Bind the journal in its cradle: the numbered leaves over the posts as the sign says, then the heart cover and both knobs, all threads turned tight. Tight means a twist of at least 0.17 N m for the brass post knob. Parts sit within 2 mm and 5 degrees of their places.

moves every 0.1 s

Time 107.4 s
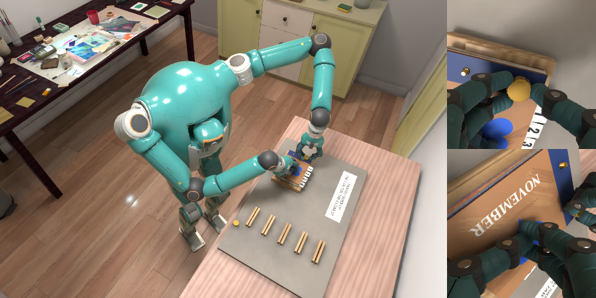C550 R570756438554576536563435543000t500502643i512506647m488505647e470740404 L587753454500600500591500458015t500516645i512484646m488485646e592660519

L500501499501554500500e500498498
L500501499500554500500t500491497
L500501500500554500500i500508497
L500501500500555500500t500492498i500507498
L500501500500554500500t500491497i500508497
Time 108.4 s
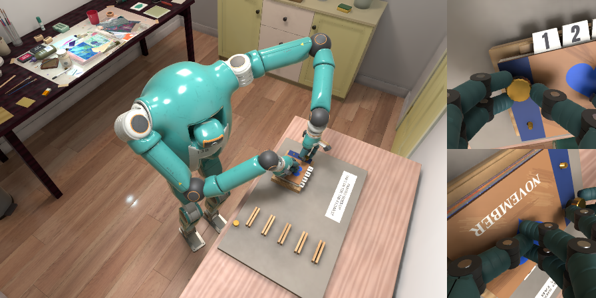C550 R570756438554576536563435543000t500502643i512506647m488505647e471741404 L586753454500600499420499440015t500516645i512483646m488485646e592661520

L500501500501554500500t500494498m500504499
L500500500500555500500t500493497i500508497
L500500500500555501500t500492497i500509497
L500500500500552501500t500492497i500511497m500504499e500499500
L500500498499532500500i500513496m500502499
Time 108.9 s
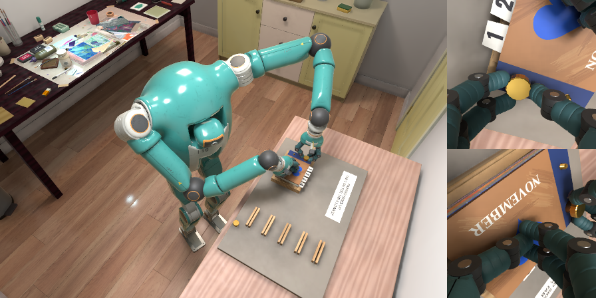C550 R570756438554576536563435543000t500502643i512506647m488505647e470740404 L586753454499600500405499532014t500515645i512482647m488487646e592661520

L499500498500511500500t500492497
L499500498500502500500
hold
Lt500489496i500514495m500505499
L499500499500501500500t500479490i500522491m500513495
L499500499500503500500t500470483i500529486m500520491
